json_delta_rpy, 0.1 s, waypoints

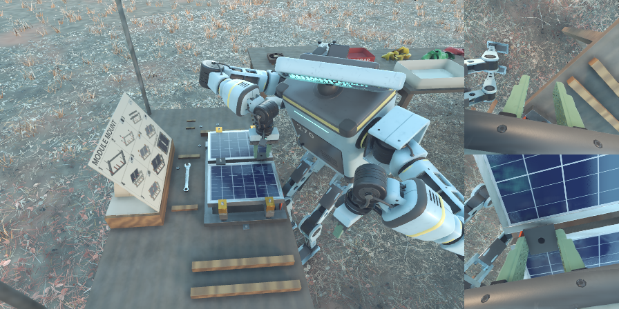R 319 -89 942, 1 0 -100, 86 -50 0, 39. L 365 331 989, 1 0 -100, 100 1 1, 34. Base. Camera 840 460 1643, -41 -60 -69, -82 57 0

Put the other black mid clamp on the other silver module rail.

{"right": {"position": {"x": 0.1, "y": 0.1, "z": -8.3}, "rotation": {"roll": -0.1, "pitch": 0.7, "yaw": -0.5}, "grip": 0.00}, "left": {"position": {"x": 0.5, "y": -0.8, "z": -0.2}, "rotation": {"roll": 0.1, "pitch": 0.0, "yaw": 0.1}, "grip": 0.32}, "base": {"forward": 0.4, "left": 0.4, "turn_left": 0.0}}
